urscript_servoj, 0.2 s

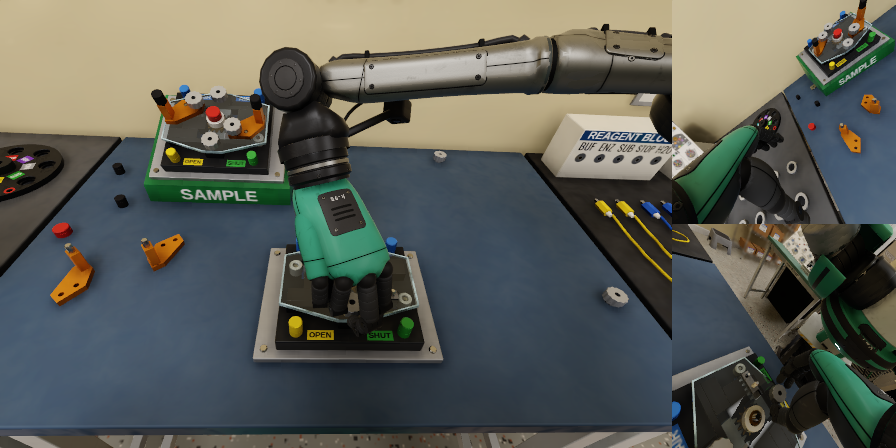R joints 122 34 -109 104 136 -101 -126, 366 -111 72, -4 1 -100, -98 -19 3, 30, tips 15 24 124, 23 69 125, 7 69 125, -10 41 63, -22 40 56. L joints 56 84 -23 116 82 -76 20, 497 346 154, 0 0 -100, -99 17 0, 96, tips 15 12 123, 21 -106 124, 4 -106 125, -13 -107 122, -28 -104 102. Torso joints 181. Base. Head -16 32. Camera 176 -24 380, 69 -23 -69, -26 -96 6
servoj([2.1236, 0.5929, -1.9078, 1.8172, 2.3776, -1.7648, -2.1928]) # right
rq_move(176) # right
set_thumb([0.015, 0.024, 0.124]) # right
set_index([0.023, 0.069, 0.125]) # right
set_middle([0.007, 0.069, 0.125]) # right
set_ring([-0.010, 0.041, 0.063]) # right
set_little([-0.022, 0.040, 0.056]) # right
servoj([0.9720, 1.4582, -0.4009, 2.0322, 1.4348, -1.3321, 0.3577]) # left
rq_move(0) # left
set_thumb([0.015, 0.012, 0.123]) # left
set_index([0.021, -0.106, 0.124]) # left
set_middle([0.004, -0.106, 0.125]) # left
set_ring([-0.013, -0.107, 0.122]) # left
set_little([-0.028, -0.104, 0.102]) # left
set_torso([0.181])
set_base([0.000, 0.000, 0.0000])
set_head([-0.2728, 0.5576])

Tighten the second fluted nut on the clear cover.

servoj([2.1450, 0.4798, -1.8923, 1.8758, 2.2041, -1.9116, -2.5524]) # right
rq_move(177) # right
set_thumb([0.014, 0.024, 0.124]) # right
set_index([0.024, 0.068, 0.125]) # right
set_ring([-0.010, 0.041, 0.064]) # right
set_little([-0.022, 0.040, 0.058]) # right
servoj([0.9746, 1.4578, -0.3990, 2.0324, 1.4365, -1.3347, 0.3580]) # left
set_torso([0.180])
set_head([-0.2755, 0.5563])
